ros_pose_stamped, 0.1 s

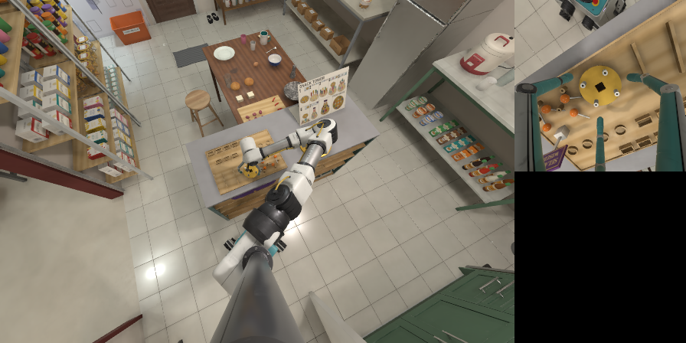R 335 -360 65, 0 0 -100, 100 7 0, 119, tips 0 -67 200, 57 33 200, -57 33 200. Base. Head -50 68. Camera 12 -55 1119, 24 -28 -93, -76 -65 0
pose: {position: {x: 0.3345, y: -0.3604, z: 0.0647}, orientation: {x: -0.683, y: -0.730, z: 0.001, w: 0.000}}
gripper: {position: 0.1193}
thumb: {thumb_x: 0.0000, thumb_y: -0.0666, thumb_z: 0.1996}
index: {index_x: 0.0567, index_y: 0.0329, index_z: 0.1996}
middle: {middle_x: -0.0572, middle_y: 0.0329, middle_z: 0.1996}
base: {forward: 0.0000, left: 0.0000, turn_left: 0.000}
head: {pan: -0.865, tilt: 1.186}

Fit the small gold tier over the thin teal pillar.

pose: {position: {x: 0.3341, y: -0.3615, z: 0.0480}, orientation: {x: -0.681, y: -0.732, z: 0.001, w: 0.001}}
gripper: {position: 0.1196}
thumb: {thumb_x: 0.0000, thumb_y: -0.0668, thumb_z: 0.1996}
index: {index_x: 0.0571, index_y: 0.0330, index_z: 0.1996}
middle: {middle_x: -0.0570, middle_y: 0.0331, middle_z: 0.1995}
base: {forward: 0.0000, left: 0.0001, turn_left: 0.000}
head: {pan: -0.864, tilt: 1.186}
